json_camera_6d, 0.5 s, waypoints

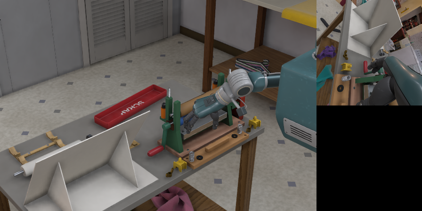R 152 77 1743, -8 68 73, -98 7 -18, 81, tips 15 -1 125, 24 96 126, 6 94 126, -9 41 66, -21 39 59. Base. Camera 1116, -1 -86 -51
{"arm": {"position": [0.152, 0.077, 1.743], "rotation": [0.178, 0.732, -0.658, -0.981, 0.075, -0.181], "gripper": 0.081, "thumb": [0.015, -0.001, 0.125], "index": [0.024, 0.096, 0.126], "middle": [0.006, 0.094, 0.126], "ring": [-0.009, 0.041, 0.066], "little": [-0.021, 0.039, 0.059]}, "base": [0.000, 0.000, 0.000]}

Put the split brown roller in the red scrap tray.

{"arm": {"position": [0.190, -0.022, 1.800], "rotation": [-0.426, 0.557, -0.713, -0.905, -0.258, 0.339], "gripper": 0.079, "thumb": [0.015, 0.000, 0.125], "index": [0.024, 0.096, 0.126], "middle": [0.006, 0.093, 0.126], "ring": [-0.010, 0.040, 0.066], "little": [-0.021, 0.039, 0.059]}, "base": [0.000, 0.000, 0.000]}
